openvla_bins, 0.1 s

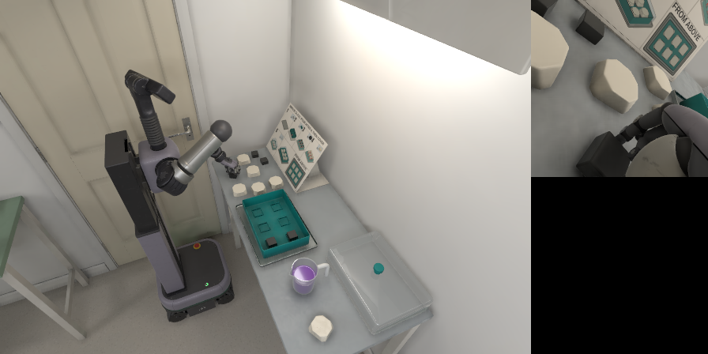R -172 -20 1614, 3 73 68, 98 11 -16, 23, tips 13 14 105, 12 64 105, 5 36 62, -8 34 55. Base. Camera 1099, -3 -73 -68

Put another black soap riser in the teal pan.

128 128 128 128 128 128 64 128 125 127 128 130 128 128 128 128 128 128 128 128 128 128
